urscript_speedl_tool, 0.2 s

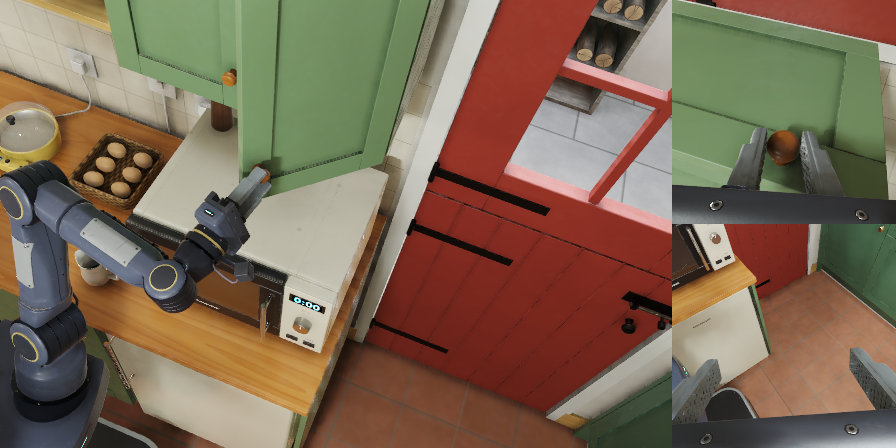R -320 973 -60, 62 64 47, 61 -1 -79, 110. L -30 809 617, 55 -21 81, 22 97 10, 29. Camera 2327, 10 83 55, 99 -12 0

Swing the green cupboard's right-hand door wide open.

speedl(in_tool([-0.002, 0.001, -0.001, 0.00, 0.00, 0.00]), a=5) # right
rq_move(0) # right
speedl(in_tool([0.197, 0.010, -0.066, 0.08, -0.13, 0.18]), a=5) # left
rq_move(254) # left
